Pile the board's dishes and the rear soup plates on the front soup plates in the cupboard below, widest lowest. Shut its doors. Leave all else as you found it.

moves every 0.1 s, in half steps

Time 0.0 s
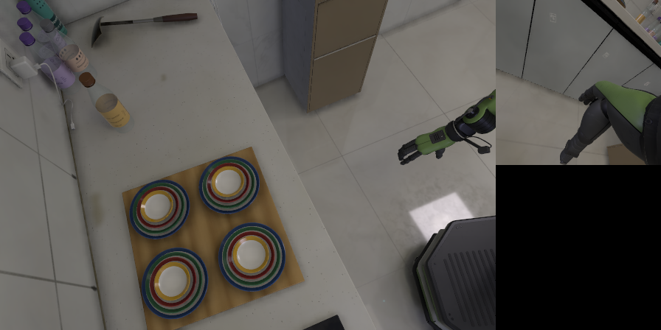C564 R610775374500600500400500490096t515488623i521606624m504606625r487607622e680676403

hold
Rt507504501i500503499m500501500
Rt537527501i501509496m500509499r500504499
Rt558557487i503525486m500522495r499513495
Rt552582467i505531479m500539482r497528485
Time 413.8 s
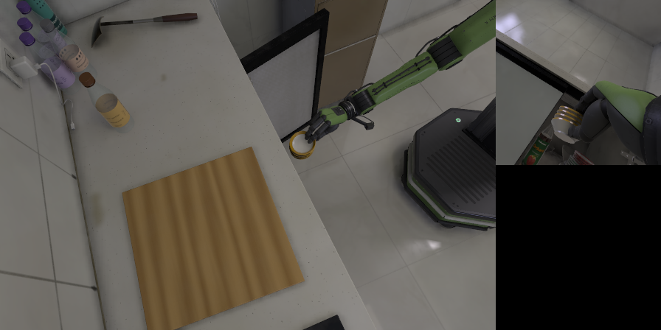C564 R519751385425547454460412475014t516525625i523554626m507554625r490544556e626726441

hold
R498502499
R498512499e499512497
R501524498e500526500
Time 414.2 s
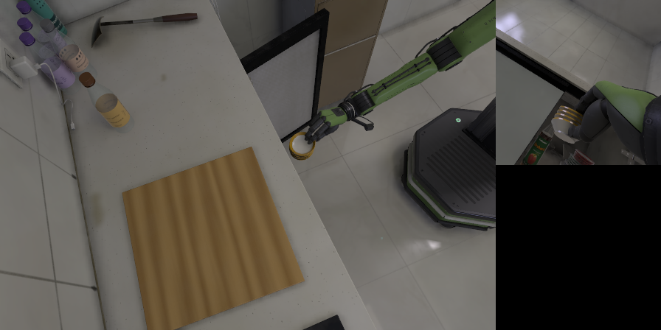C564 R519753385425547454460412475014t516525624i523554626m507554625r490544556e626727441

R501526498e502530501
R500514500t500519495e500518500
hold
hold
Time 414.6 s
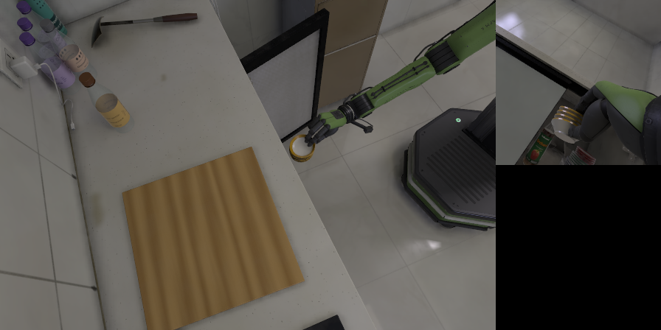C564 R519757385425547454460412475014t516525624i523554626m507554625r490544556e626731441

hold
R500500500
hold
B501500499
B507500497
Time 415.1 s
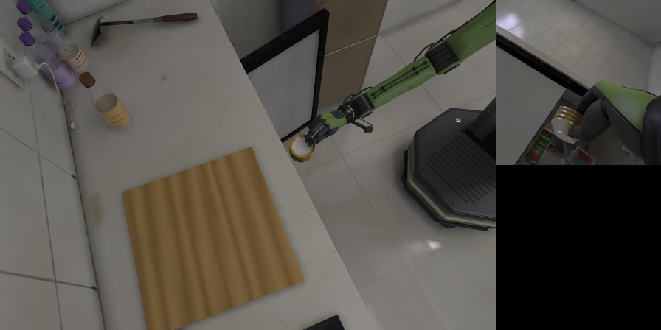C564 R519757385425547454460412475014t516525624i523554626m507554625r490544556e626731441

B517500494
B529500490
B539499485
Rm499491495 B548499482
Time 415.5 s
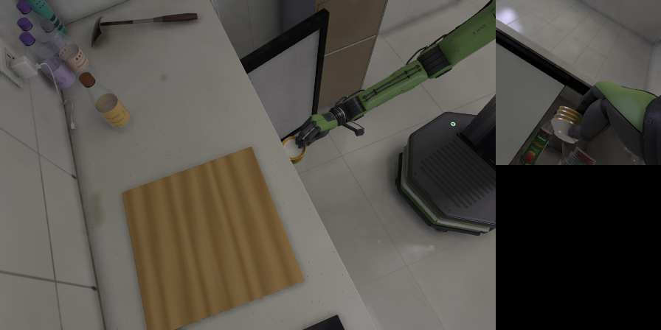C564 R512756383424547455460412476014t516525624i523554626m507554625r490544556e618731437

B555499481
B560499480
R497500501i499493497 B564498477
B567498476
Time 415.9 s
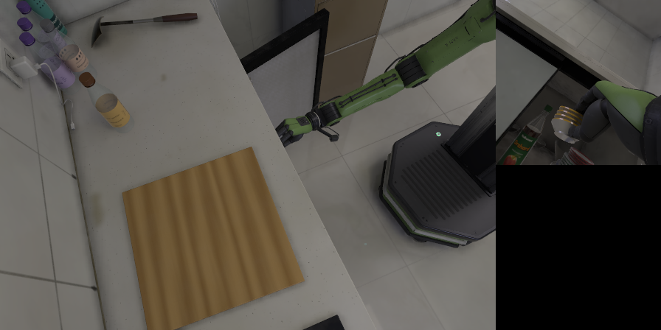C564 R487757383421547461458412479014t516524624i523553626m507554625r490544556e598731429

B568498478
B566499479
B563499480
B558499480
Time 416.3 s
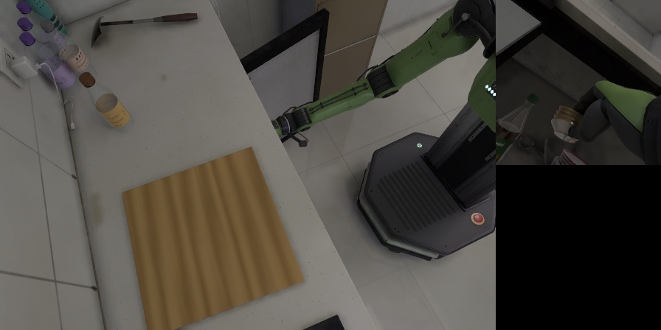C564 R461757382419547466456412482014t516524624i524553625m507554625r490544556e575731421

B551499482
R501498498 B543499486
B533499489
B523500493
